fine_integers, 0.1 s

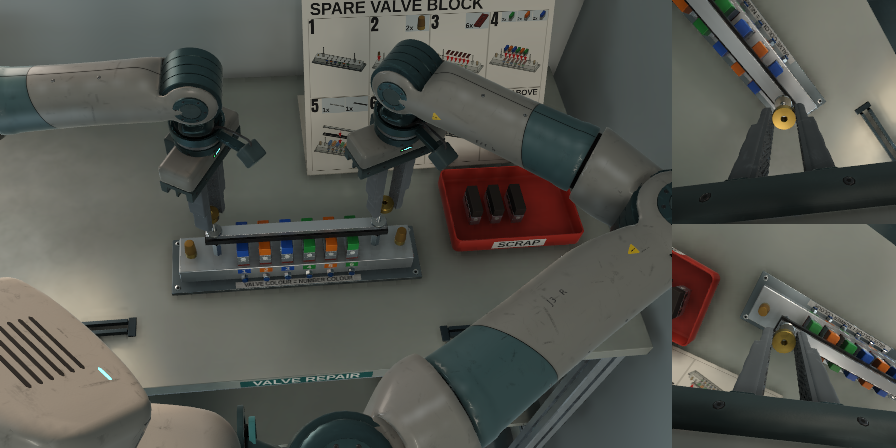R 514 -372 953, 0 0 -100, -36 93 0, 26. L 518 -115 950, -1 0 -100, -86 51 1, 26. Base. Camera -112 -177 1854, 55 -11 -83, -11 -99 5
51404,-37187,95337,5759,-30857,20,2633,51784,-11458,94971,15555,-27271,-105,2619,0,0,0

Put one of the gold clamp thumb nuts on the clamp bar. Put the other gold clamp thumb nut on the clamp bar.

51603,-36784,94311,6791,-30651,-3,1655,51821,-11751,94369,15929,-27047,-49,1655,9,5,3
